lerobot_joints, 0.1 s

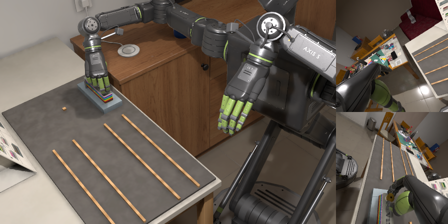R joints 102 106 -97 92 120 -82 -69, 299 -531 928, -2 -1 -100, 59 81 -2, 16, tips 15 31 124, 24 62 125, 6 62 125, -10 40 60, -21 40 54. L joints 131 36 -78 114 99 -101 80, 365 92 1190, 0 0 -100, -100 0 0, 96, tips 15 12 123, 21 -106 124, 4 -106 125, -13 -107 122, -28 -104 102. Torso joints 359. Base. Camera 1082 577 1945, -53 -54 -65, -67 74 -6
{"right_j1.pos": 102.5, "right_j2.pos": 105.8, "right_j3.pos": -96.7, "right_j4.pos": 91.7, "right_j5.pos": 120.0, "right_j6.pos": -82.2, "right_j7.pos": -68.7, "right_grip.pos": 17, "right_thumb_x.pos": 15.0, "right_thumb_y.pos": 31.0, "right_thumb_z.pos": 123.8, "right_index_x.pos": 23.8, "right_index_y.pos": 61.7, "right_index_z.pos": 125.1, "right_middle_x.pos": 6.4, "right_middle_y.pos": 62.1, "right_middle_z.pos": 124.6, "right_ring_x.pos": -9.7, "right_ring_y.pos": 40.4, "right_ring_z.pos": 60.1, "right_little_x.pos": -20.7, "right_little_y.pos": 39.7, "right_little_z.pos": 54.2, "left_j1.pos": 130.8, "left_j2.pos": 35.5, "left_j3.pos": -78.5, "left_j4.pos": 114.5, "left_j5.pos": 98.7, "left_j6.pos": -101.2, "left_j7.pos": 80.2, "left_grip.pos": 100, "left_thumb_x.pos": 15.0, "left_thumb_y.pos": 12.0, "left_thumb_z.pos": 123.1, "left_index_x.pos": 21.1, "left_index_y.pos": -105.7, "left_index_z.pos": 124.2, "left_middle_x.pos": 4.0, "left_middle_y.pos": -106.2, "left_middle_z.pos": 125.3, "left_ring_x.pos": -12.5, "left_ring_y.pos": -106.9, "left_ring_z.pos": 121.5, "left_little_x.pos": -28.1, "left_little_y.pos": -104.4, "left_little_z.pos": 102.2, "t1.pos": 359.5, "forward.pos": 0.0, "left.pos": 0.0, "turn_left.pos": 0.0}

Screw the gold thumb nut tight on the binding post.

{"right_j1.pos": 104.4, "right_j2.pos": 112.9, "right_j3.pos": -97.3, "right_j4.pos": 101.5, "right_j5.pos": 110.9, "right_j6.pos": -70.7, "right_j7.pos": -46.1, "right_grip.pos": 1, "right_thumb_x.pos": 17.0, "right_thumb_y.pos": 48.0, "right_thumb_z.pos": 117.8, "right_index_x.pos": 21.9, "right_index_y.pos": 51.8, "right_index_z.pos": 122.0, "right_middle_x.pos": 6.0, "right_middle_y.pos": 53.4, "right_middle_z.pos": 121.6, "right_ring_x.pos": -9.7, "right_ring_y.pos": 41.4, "right_ring_z.pos": 57.1, "right_little_x.pos": -20.7, "right_little_y.pos": 39.7, "right_little_z.pos": 52.2, "left_j1.pos": 130.6, "left_j2.pos": 35.6, "left_j3.pos": -78.6, "left_j4.pos": 115.0, "left_j5.pos": 98.5, "left_j6.pos": -100.9, "left_j7.pos": 80.6, "left_grip.pos": 100, "left_thumb_x.pos": 15.0, "left_thumb_y.pos": 12.0, "left_thumb_z.pos": 123.1, "left_index_x.pos": 21.1, "left_index_y.pos": -105.6, "left_index_z.pos": 124.2, "left_middle_x.pos": 4.0, "left_middle_y.pos": -106.2, "left_middle_z.pos": 125.3, "left_ring_x.pos": -12.6, "left_ring_y.pos": -106.9, "left_ring_z.pos": 121.5, "left_little_x.pos": -28.2, "left_little_y.pos": -104.4, "left_little_z.pos": 102.2, "t1.pos": 362.7, "forward.pos": 0.1, "left.pos": 0.0, "turn_left.pos": 0.0}
